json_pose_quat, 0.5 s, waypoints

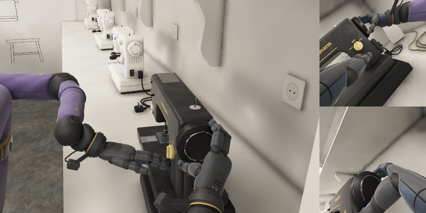R 691 -282 253, 8 100 1, 66 -7 74, 83, tips 17 -13 102, 26 93 106, 7 93 106. L 571 -162 106, 34 -10 -94, -90 27 -35, 25, tips 52 -88 63, 26 -129 84, 7 -129 84. Camera 452 -815 585, 25 89 -39, 96 -28 -1
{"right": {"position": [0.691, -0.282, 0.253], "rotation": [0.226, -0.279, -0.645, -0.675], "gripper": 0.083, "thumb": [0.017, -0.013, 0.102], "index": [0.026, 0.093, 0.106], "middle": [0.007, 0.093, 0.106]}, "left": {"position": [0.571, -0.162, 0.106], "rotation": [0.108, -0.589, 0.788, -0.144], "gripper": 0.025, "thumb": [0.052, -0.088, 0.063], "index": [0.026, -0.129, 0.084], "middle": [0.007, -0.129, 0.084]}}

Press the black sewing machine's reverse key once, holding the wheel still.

{"right": {"position": [0.691, -0.282, 0.252], "rotation": [0.227, -0.279, -0.647, -0.672], "gripper": 0.075, "thumb": [0.017, 0.010, 0.106], "index": [0.026, 0.070, 0.108], "middle": [0.007, 0.080, 0.108]}, "left": {"position": [0.545, -0.157, 0.108], "rotation": [0.105, -0.589, 0.789, -0.140], "gripper": 0.024, "thumb": [0.051, -0.088, 0.063], "index": [0.026, -0.130, 0.085], "middle": [0.007, -0.128, 0.085]}}
